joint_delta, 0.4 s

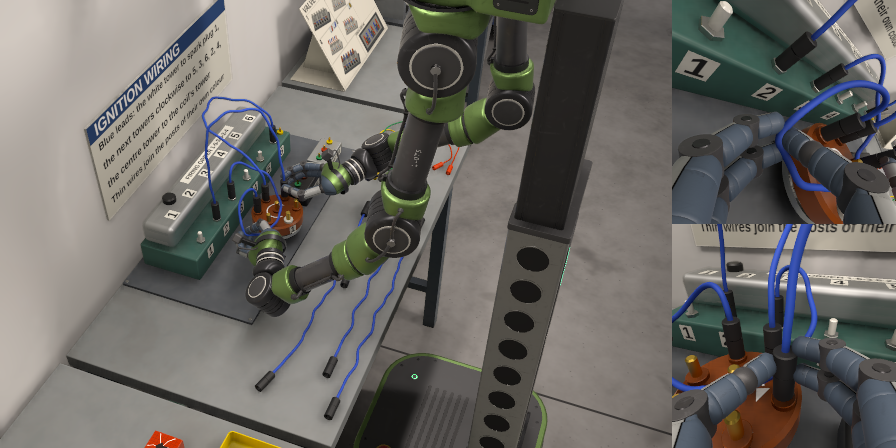R joints -8 -15 76 99 -50 -24, 489 -60 116, 94 29 -20, 31 -95 9, 10, tips 0 -13 144, 12 14 146, -12 13 146. L joints 13 2 50 102 -87 10, 515 107 88, 71 -59 -38, -24 -71 66, 0, tips 0 6 146, 12 -9 147, -12 -4 146. Torso joints 824. Base. Camera -192 1327 1420, 27 -68 -68, -93 -37 0

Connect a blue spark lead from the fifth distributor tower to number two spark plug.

R501515461519495470490t500523489i500481493m500480491 L500502497500500500500t500469478i500527486m500523487 B500500500
